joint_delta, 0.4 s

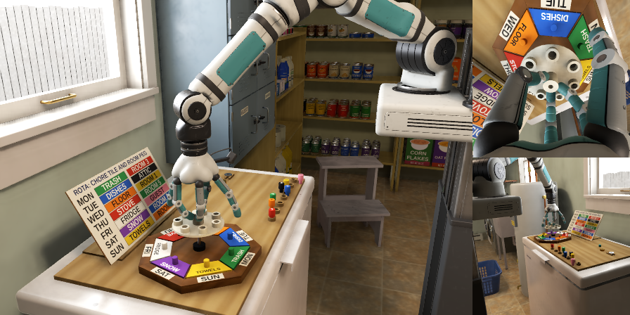R joints -41 58 76 0 47 -47, 544 420 130, 0 0 -100, 4 100 0, 21, tips 0 -20 146, 89 -29 145, 10 14 146, -11 14 146, -89 -29 145. Torso joints 861. Base. Camera 162 1226 568, 31 -89 -32, -94 -33 -1

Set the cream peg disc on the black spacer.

R501552478500471499486t500513493i500500500m496491495r503490495l500500500
